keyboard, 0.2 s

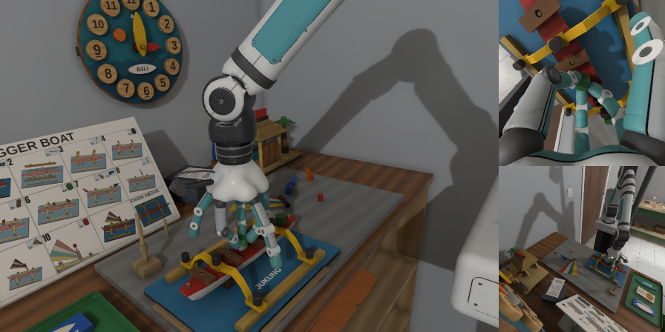R -35 327 520, 0 100 0, 58 0 82, 16, tips 0 -15 146, 89 -29 145, 10 14 146, -9 12 146, -89 -29 145. Base. Camera 432, -2 35 94, 100 6 0

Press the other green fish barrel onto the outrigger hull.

> f2 x15 ring -1 1 1
